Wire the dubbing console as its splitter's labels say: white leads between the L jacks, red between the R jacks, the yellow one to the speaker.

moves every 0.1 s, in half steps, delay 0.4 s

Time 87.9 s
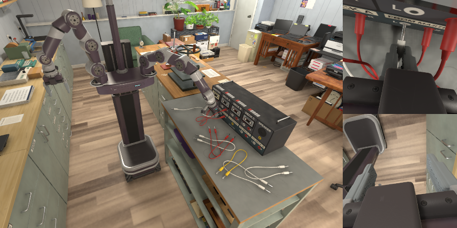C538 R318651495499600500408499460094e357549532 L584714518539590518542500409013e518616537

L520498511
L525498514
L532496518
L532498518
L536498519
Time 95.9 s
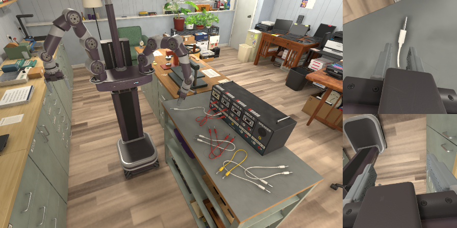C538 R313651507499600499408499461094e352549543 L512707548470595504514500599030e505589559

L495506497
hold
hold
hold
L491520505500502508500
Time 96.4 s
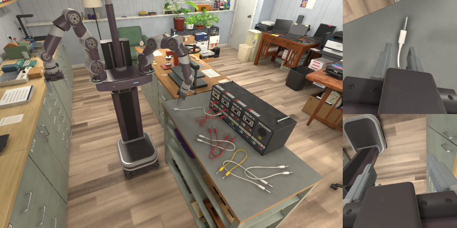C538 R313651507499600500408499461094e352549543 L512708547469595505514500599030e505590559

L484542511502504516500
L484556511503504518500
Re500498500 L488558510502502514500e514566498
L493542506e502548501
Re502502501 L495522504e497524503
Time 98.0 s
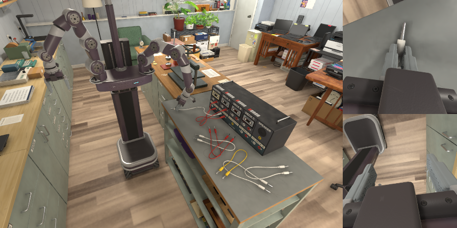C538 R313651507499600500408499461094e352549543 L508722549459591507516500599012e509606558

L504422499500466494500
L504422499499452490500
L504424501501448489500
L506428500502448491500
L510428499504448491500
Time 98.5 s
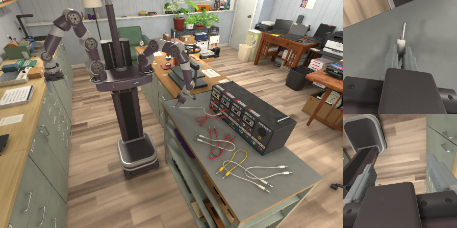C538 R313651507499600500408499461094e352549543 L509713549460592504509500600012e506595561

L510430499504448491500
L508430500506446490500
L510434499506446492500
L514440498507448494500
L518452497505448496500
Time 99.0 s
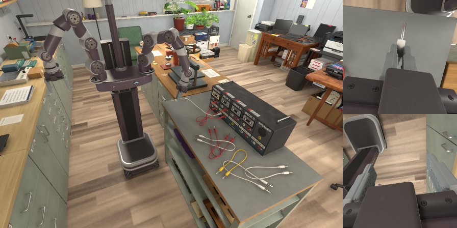C538 R313651507499600500408499461094e352549543 L511693548472595488461500592012e495576570

L526464497505448496500
L534476497504446499500
L538488496502446499500
L542496495500446500500
L544498494500446500500
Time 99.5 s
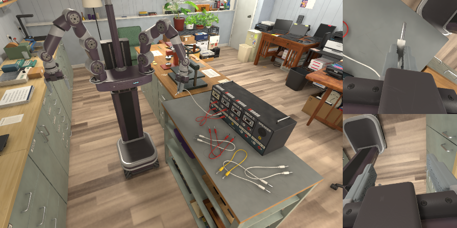C538 R313651507499600500408499461094e352549543 L515677548487598482421500561012e484565575

L542498495500448500500
L542498495500446500500
L545500496500446500500
L545500496500446500500
L544498494501446498500
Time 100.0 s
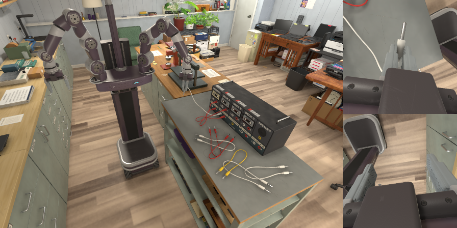C538 R313651507499600500408499461094e352549543 L526675546496598479401500515012e487565575

L542498495501446498500
L542498495500446500500
L543498497500444500500
L543498497500444500500
L544498494499446498500
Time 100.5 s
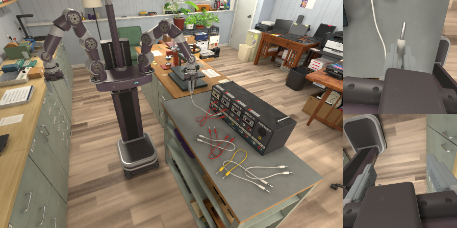C538 R313651507499600500408499461094e352549543 L538675545507598481406500465012e491567573

L544498494501446498500
L543498497502446499500
L543502497500444500500
L538506496499446496500
L534516497498446494500
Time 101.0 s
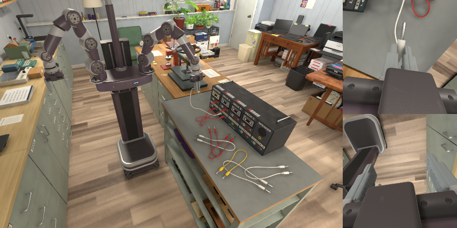C538 R313651507499600500408499461094e352549543 L550675543516598486435500424012e495570570

L531526498497446490500
L527538499498448486500
L520548499500448484500
L516556498501448481500
L515560500503448481500
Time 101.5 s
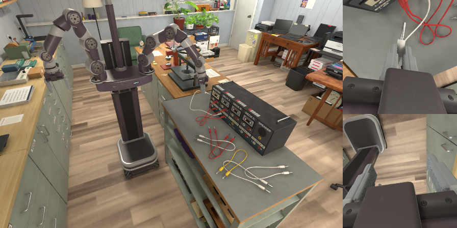C538 R313651507499600500408499461094e352549543 L561678542522597496481500402012e501576566

L512556499503454482500
L508544500505464486500
L502528501504476491500
hold
L499500502499498498500
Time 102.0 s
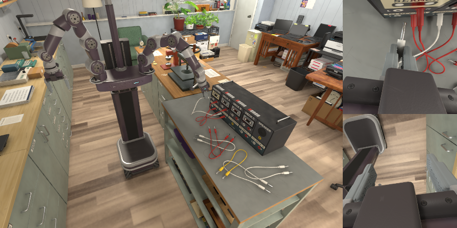C538 R313651507499600500408499461094e352549543 L566692541535593511529500404012e505589558

hold
hold
L508496508
L518496514501500498500
L520498513
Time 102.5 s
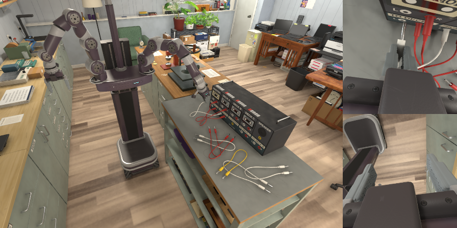C538 R313651507499600500408499461094e352549543 L567697541538591518542500409012e505594556

L518498512
L510496508
hold
hold
hold
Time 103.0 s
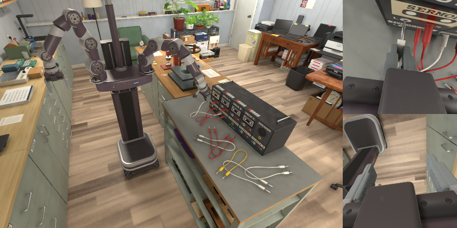C538 R313651507499600500408499461094e352549543 L571697543539590518542500409012e507595557

hold
L508498506
L518498512
L523498514
L530498517
L530498517
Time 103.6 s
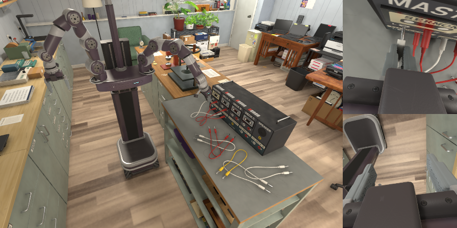C538 R313651507499600500408499461094e352549543 L573697544539590518542500409012e507595557

L532498518
L527500515
hold
hold
L515500510
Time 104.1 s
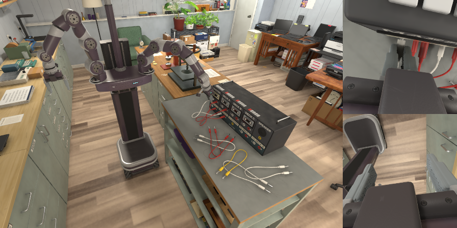C538 R312651506500600500408500461094e352549543 L577697546538591518542500409012e511597559

L505500505
L494500500
L492500500
hold
hold
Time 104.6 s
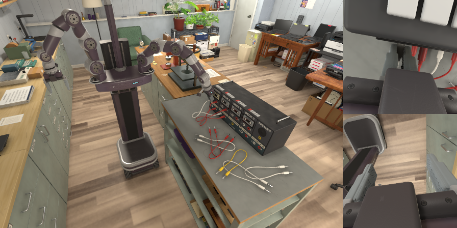C538 R313651506500600500408499461094e353549544 L578697546538591518542500409012e511597559

L494498502501500502515
hold
L494498500
hold
L496496501
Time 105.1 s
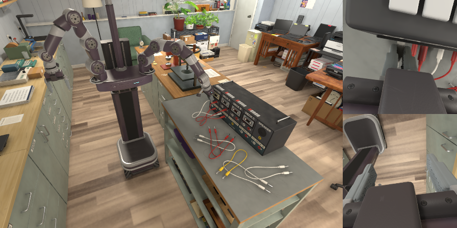C538 R313651507499600500408499460094e352549543 L577697546539590518542500409020e510597559

L486476495
L472458487500500500505
L455462481
L449476479
L465488485
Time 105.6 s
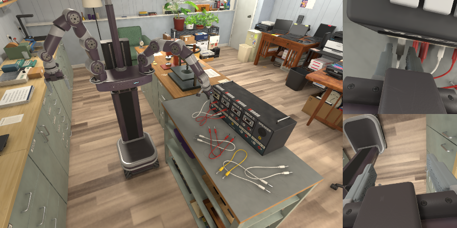C538 R313651507499600500408499461094e352549543 L576695545539590518542500409027e508595559

hold
hold
hold
hold
hold
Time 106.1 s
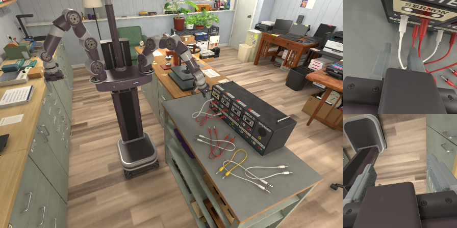C538 R313651507499600500408499461094e352549543 L567690541539590518542500409032e502589557

hold
B506500500
B518500500
B531500500
B541500500
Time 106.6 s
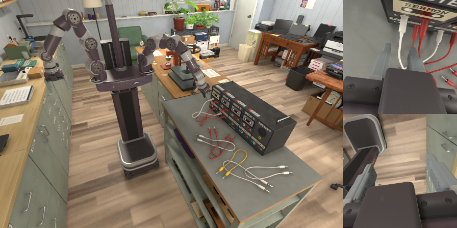C538 R313651507499600500408499461094e352549543 L567690541539590518542500409032e502589557

B551500500
B558500499
B561499499
B563499500
B560500500
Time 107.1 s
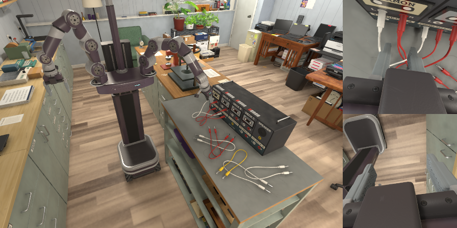C538 R320651491499600499408499460094e359549527 L574690525539590518542500409032e510589540

B555500499
B548500499
L496496507 B540500500
B529500500
B516500500
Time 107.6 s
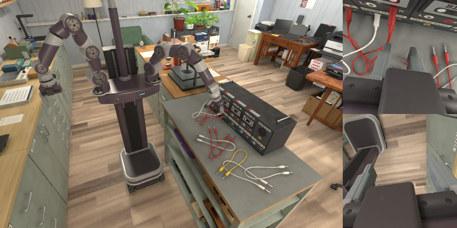C538 R333651460499600500408499461094e372549497 L587690494539590518542501409032e522589510

hold
hold
hold
hold
hold
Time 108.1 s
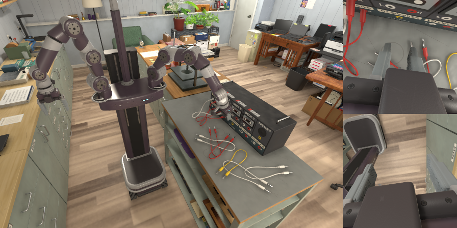C538 R338651448499600500408499461094e377549485 L592690482539590518542501409032e527588498

hold
hold
hold
hold
hold
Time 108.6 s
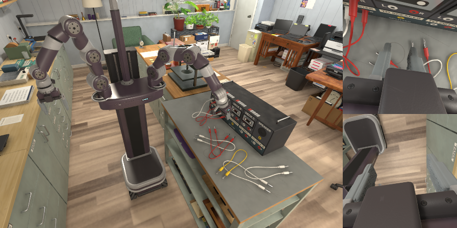C538 R338651449499600500408499461094e377549485 L591690482539590518541500409032e527589498

L498484501499512502500
L496468499497524505500
L491450498498536509500
L489438497497546511500
L489434499497552513500
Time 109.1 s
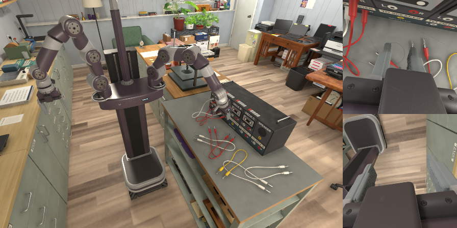C538 R338651449499600500408499461094e377549485 L591689483539591516538500408032e527587499

L489434497499552513500
L491432496500554515500
L491434496502554514500
L489434497502554514500
L486436495503552512500
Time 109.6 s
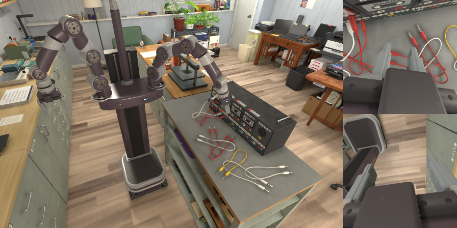C538 R337651449499600500408499461094e377549485 L589673482534594499498500400032e522574506

L484446494503552510500
L479456491504552507500
L474472489504552505500
L467486486501554504500
L463496485501554502500
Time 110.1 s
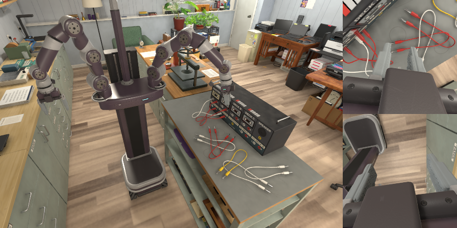C538 R338651449499600500408499461094e377549485 L586656481521597489450500413032e519567512

L460498484500554500500
L460500484500552500500
L460498484498552501500
L461498486498554501500
L461498486500554500500
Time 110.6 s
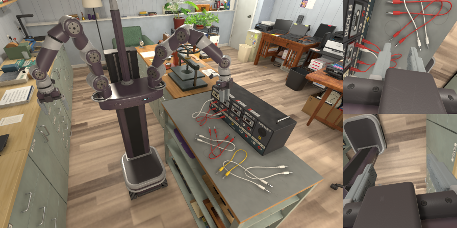C538 R338651449499600500408499461094e377549485 L578653477511598483415501448032e515564512

L460498484500554500500
L460500484501552502500
L463506485501552502500
L468512488498554501500
L476526490498554501500
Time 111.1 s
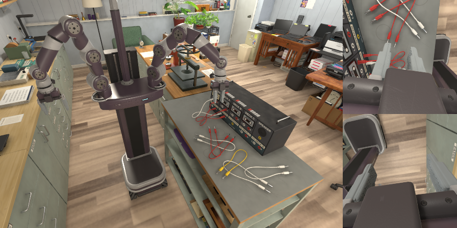C538 R337651449499600500408499461094e377549485 L567653472502598479400501496032e512563512

L482542495498554501500
L489556497497554503500
L493562498497552503500
L493566498496552501500
L493566498496552501500
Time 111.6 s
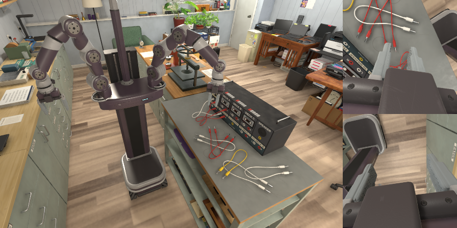C538 R337651449499600500408499461094e377549485 L559659469491598481410500545032e514565509

L493564498496552501500
L494566500498552501500
L494566500499552502500
L493566498499552502500
L493566498499552502500
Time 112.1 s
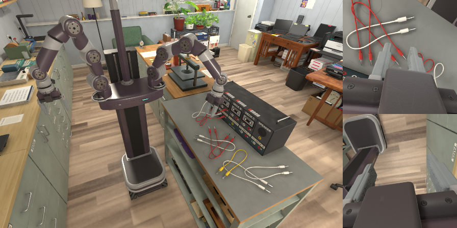C538 R338651449499600500408499461094e377549485 L558677468479597485443500582032e524576503

L494566500499552502500
L494566500499552502500
L496562499499550502500
L496550499500540500500
L496536499500530500500
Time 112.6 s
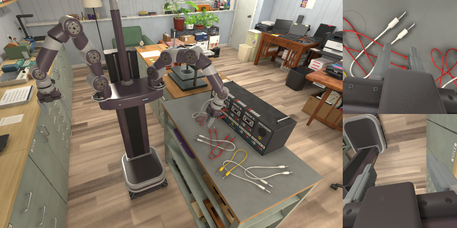C538 R338651449499600500408499461094e377549485 L556696468472596497490500599032e531591496

L496518501498516501500
hold
hold
hold
L495520505
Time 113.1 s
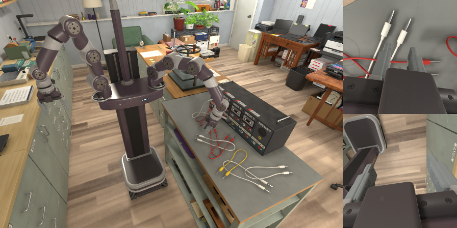C538 R338651449499600500408499461094e377549485 L555708467470595507523500597032e533602490

L492544508500498500500
L492558508500496500500
L494558508
L495544505
L497524503499500498500
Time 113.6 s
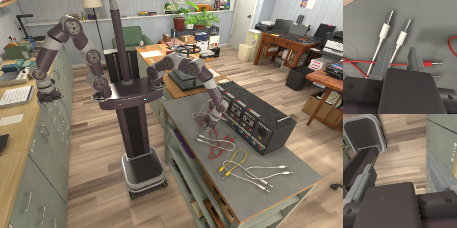C538 R337651449499600500408499461094e377549485 L554713468470595507522500597032e534605490

L499508502
hold
hold
hold
hold
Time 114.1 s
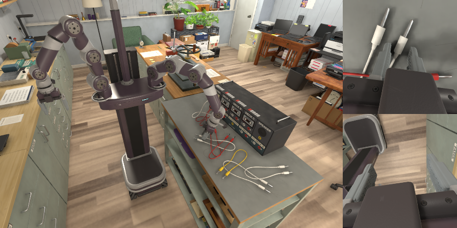C538 R338651449499600500408499461094e377549485 L553722469471595506521500598032e536613490

L498500501500500500468
hold
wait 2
L499496502
L500474500
L502446499500498500500
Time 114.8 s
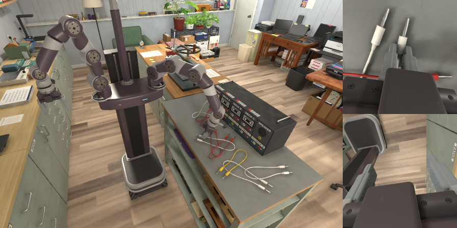C538 R338651449499600500408499461094e377549485 L553722469471595506521500598012e535613489

L505420496500492500500
L508406492500488500500
L511402489498482499500
L515402486497476497500
L517410485493470496500
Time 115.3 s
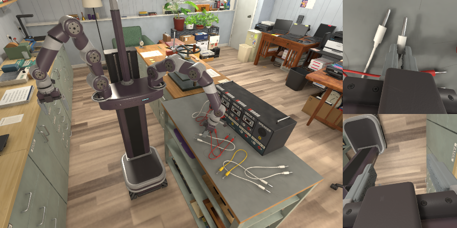C538 R338651449499600500408499461094e377549485 L554715469471595506520500598012e534604491

L519416484490464492500
L519426486489462491500
L517434487489462489500
L515442487489460489500
L515444487490460486500
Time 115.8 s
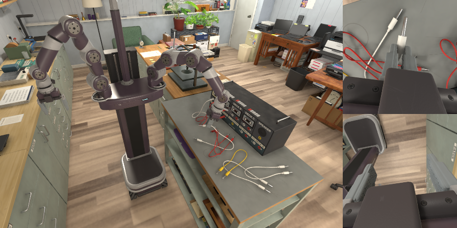C538 R338651449499600500408499461094e377549485 L558690465474597495498504600012e529587497

L517446487490460486500
L515446487492460486500
L515446487493460483500
L517444487493460483500
L515444487494460487500
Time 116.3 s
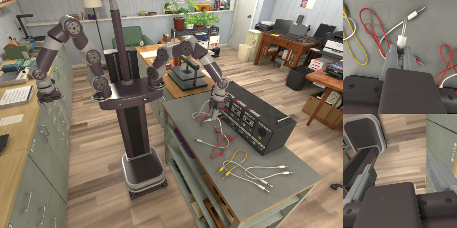C538 R338651449499600500408499461094e377549485 L563673461491597478462517591012e520574503

L515442487495458489500
L515440487493460491500
L515436487490460494500
L513434488489462497500
L511436489487464499500
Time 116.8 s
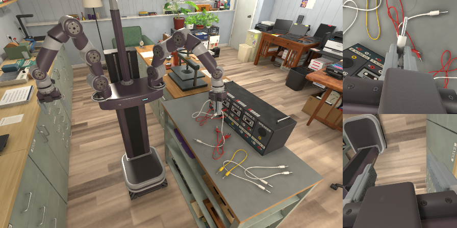C538 R337651449499600500408499461094e377549485 L567659457514595473434529570012e511565506

L511436489484468502500
L509436489481470505500
L508438490480472503500
L509436489478474502500
L508438490478474502500
